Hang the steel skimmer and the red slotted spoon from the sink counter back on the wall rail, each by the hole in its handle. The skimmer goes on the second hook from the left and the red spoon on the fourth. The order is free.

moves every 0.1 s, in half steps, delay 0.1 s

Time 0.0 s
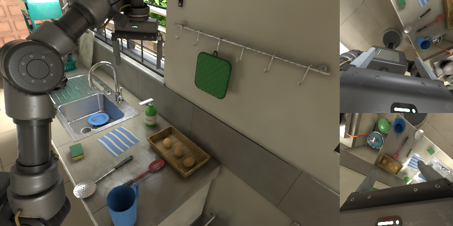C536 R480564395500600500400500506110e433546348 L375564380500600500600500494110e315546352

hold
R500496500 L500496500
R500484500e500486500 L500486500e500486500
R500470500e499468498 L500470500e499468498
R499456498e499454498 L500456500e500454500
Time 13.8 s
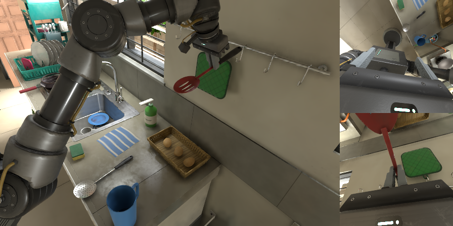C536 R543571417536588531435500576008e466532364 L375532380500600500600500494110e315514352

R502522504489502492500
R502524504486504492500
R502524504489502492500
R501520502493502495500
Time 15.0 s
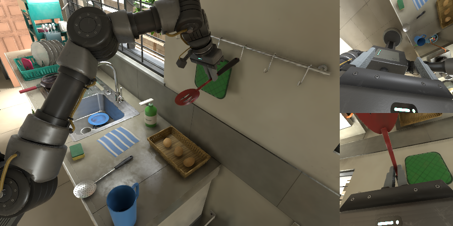C536 R545583419546585525437512577008e457538378 L375532380500600500600500494110e315514352

R512542509524500473500e434534554
R514540513523500471500e446538548
R517538514524502473500e461542542
R520538516524502473500e469548540
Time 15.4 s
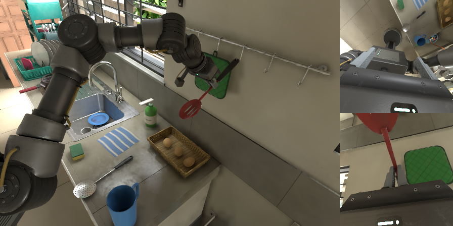C536 R548592421560570537439510579008e445545388 L375532381500600500600500494110e315514352

R521536518524500473500e479548537
R522532520524500473500e483552536
R523530522524500473500e490556535
R526528522523500471500e494564535
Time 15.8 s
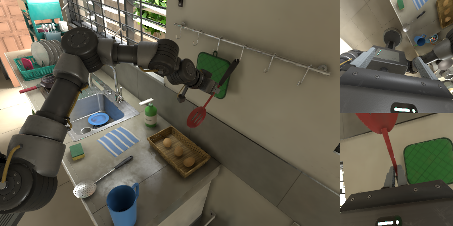C536 R552599425572550548441508580008e441555396 L375532380500600500600500494110e315514352

R527526524523500471500e498568533
R528524526526500472500
R530520527526500472500
R532518530524500473500
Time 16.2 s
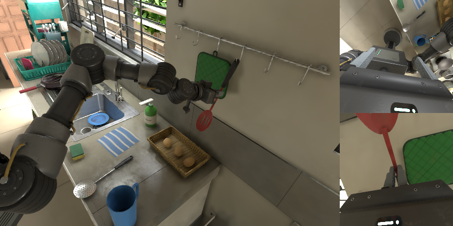C536 R558604430580527554443506582008e440568403 L375532381500600500600500494110e315514352

R535516531526500472500
R535512531526500472500
R531508528522500474500e535556506
R528504526520500478500
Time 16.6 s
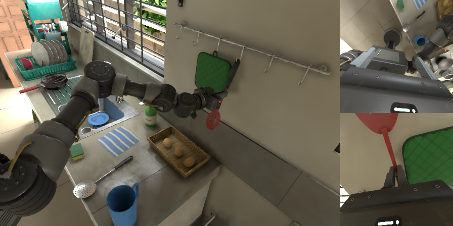C536 R565607436582502557443504582008e444584407 L375532381500600500600500494110e315514352

R523500522517500482500
R517498514514500488500
R507496508
hold
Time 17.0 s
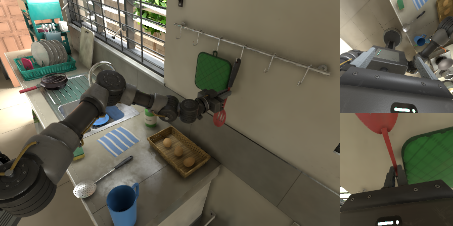C536 R570608440582488556444501583008e451591407 L375532381500600500600500494110e315514352

hold
hold
hold
R502498499499500498540
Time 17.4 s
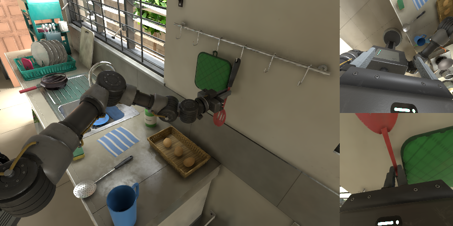C536 R569607441582487556443501582008e452592407 L375532380500600500600500494110e315514352

R502498499499500498540
R500500500500500500538
hold
hold
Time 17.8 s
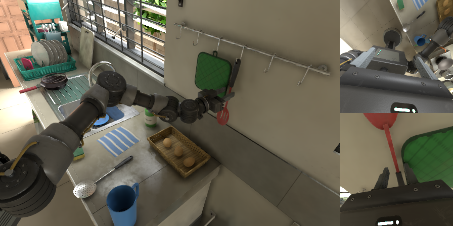C536 R570607441582487556443502582048e452592407 L375532380500600500600500494110e315514352

hold
R495496496
R489492488
R478486476497500499500
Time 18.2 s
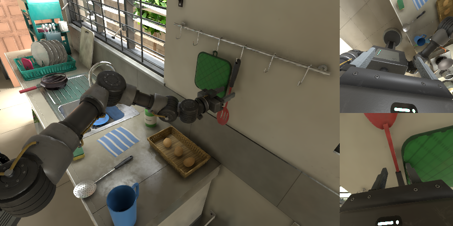C536 R569607440582487556443501582050e451592407 L375532381500600500600500494110e315514352

R465478465493502499500e463470504
R456464458484502495500e450464504
R455446459473502488500e444472506
R461442466459502475500e449494507
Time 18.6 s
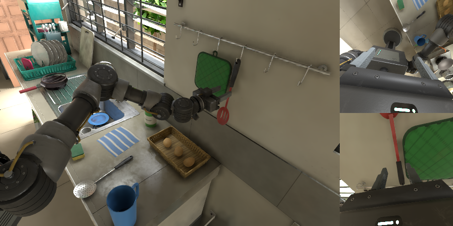C536 R562602433582490557444509582050e445587408 L375532380500600500600500494110e315514352

R474446487444502460500e464520508
R486458503435500451500e480544509
R492466511433500448500e489556508
R492470511435500447500e495562507
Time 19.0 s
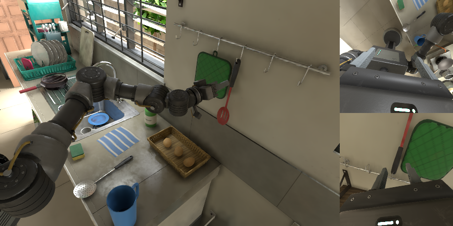C536 R557591431580491560454554570050e437590409 L375532380500600500600500494110e315514352

R489472508436500446500e502566504
R488470507438498445500e510578501
R488472507438498445500e532618492
R488476507440498444500e551652477
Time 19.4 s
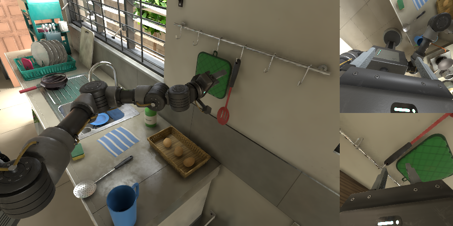C536 R555586433576490565481591536050e437603410 L375532380500600500600500494110e315514352

R488480511439500442500e573658458
R490484510441498441500e581640444
R488484511441498438500e590614435
R486486508443498438500e587586434
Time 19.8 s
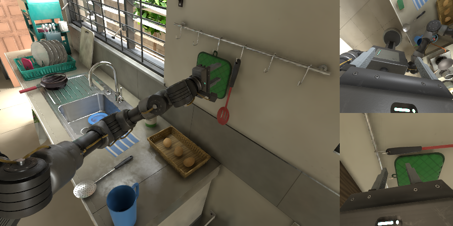C536 R553582435572490569515599498050e450633403 L375532381500600500600500494110e315514352

R484486509443500438500e591568428
R484488509443500438500e591552425
R487492509443500438500e595538419
R490494510446500438500e596524416
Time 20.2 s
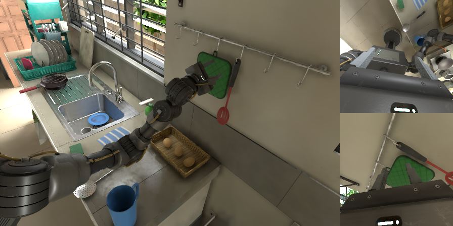C536 R549580437567490573557570457050e469649388 L375532380500600500600500494110e315514352

R491496512444500435500e596510413
R488498511445498437500e597494411
R486496512445498437500e589480417
R483496511445498437500e591464412
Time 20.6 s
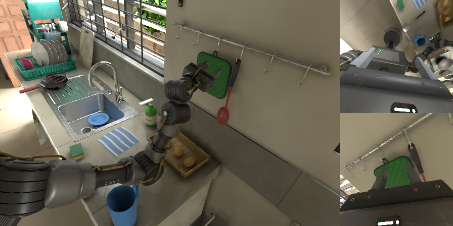C536 R547580440563492577577519439050e487652370 L375532381500600500600500494110e315514352

R483498514447498436500e586450415
R484502516448496437500e579440419
R482504517451494443500e566432432
R478508519459490454500e548434451
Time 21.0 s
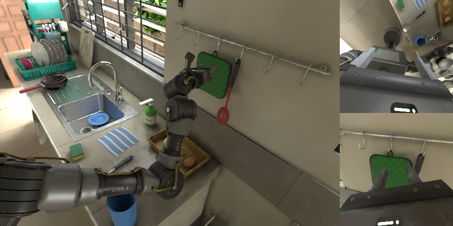C536 R544581443560495580573462443050e504643353 L375532380500600500600500494110e315514352

R474514523468488470500e527454478
R475512521479490486500e510474501
R486504512491494496500
hold
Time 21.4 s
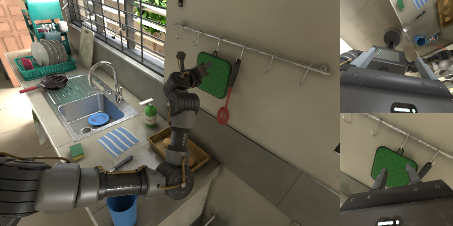C536 R539583447554501584567439458050e511634347 L375532380500600500600500494110e315514352

R500498500
hold
hold
hold
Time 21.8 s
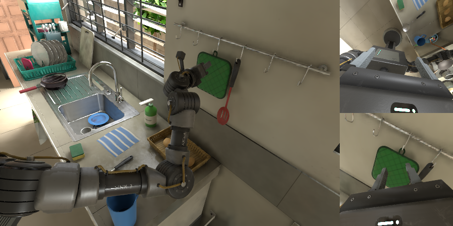C536 R539583447554502584567439458050e511633347 L375532380500600500600500494110e315514352

hold
R498496501
hold
hold
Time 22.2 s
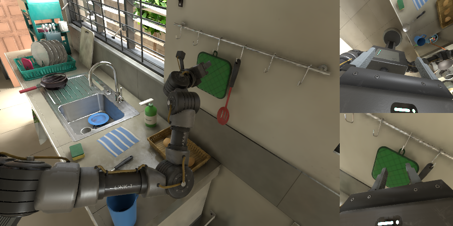C536 R539583448554502584567439458050e511633347 L375532381500600500600500494110e315514352

R499500498
hold
R496504502
R484520513494494506500
